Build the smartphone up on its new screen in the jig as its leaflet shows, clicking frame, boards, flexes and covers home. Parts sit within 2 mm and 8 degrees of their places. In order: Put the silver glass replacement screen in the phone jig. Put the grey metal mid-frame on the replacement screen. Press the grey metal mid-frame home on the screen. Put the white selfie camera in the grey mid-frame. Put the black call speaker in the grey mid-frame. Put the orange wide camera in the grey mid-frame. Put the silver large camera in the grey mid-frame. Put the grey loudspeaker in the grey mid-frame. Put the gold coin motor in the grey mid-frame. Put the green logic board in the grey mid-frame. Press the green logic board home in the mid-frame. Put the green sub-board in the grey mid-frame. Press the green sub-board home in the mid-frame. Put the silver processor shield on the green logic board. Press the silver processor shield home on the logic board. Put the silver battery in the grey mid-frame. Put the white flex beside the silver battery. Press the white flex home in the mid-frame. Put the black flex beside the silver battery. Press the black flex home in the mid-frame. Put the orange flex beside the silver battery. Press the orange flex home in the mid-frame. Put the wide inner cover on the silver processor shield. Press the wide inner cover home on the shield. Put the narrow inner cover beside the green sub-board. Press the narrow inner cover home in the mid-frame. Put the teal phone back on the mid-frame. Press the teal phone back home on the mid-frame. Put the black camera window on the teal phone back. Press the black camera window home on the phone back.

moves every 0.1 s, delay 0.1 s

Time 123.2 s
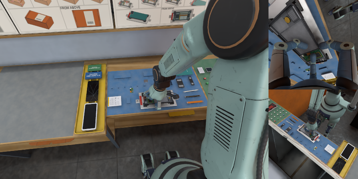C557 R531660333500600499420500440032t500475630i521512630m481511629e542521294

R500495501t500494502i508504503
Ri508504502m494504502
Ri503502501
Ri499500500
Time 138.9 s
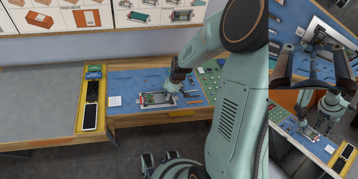C557 R551661343500600499401500488003t500491632i509505633m491505633e551523299

R501503500
hold
hold
R501500500t500487502i508504500m491505500
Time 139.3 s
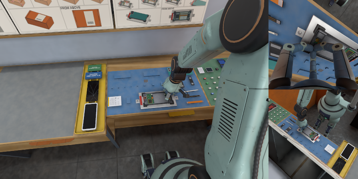C557 R551661343500600499400500492003t500491632i509505633m491505633e551523299

R501497500t500486502i510505500m489505500
R500492501t500486502i508504500m492505500
R498488501t500494501i502502500m498502500
R497487502t500502499i499500500m502500500
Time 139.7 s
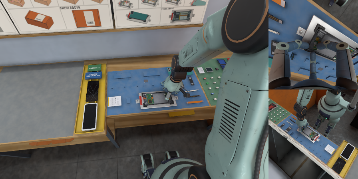C557 R551658343500600499400500492025t500477634i517509633m482509633e551522297

R498490502t500505499
R499495501
hold
hold
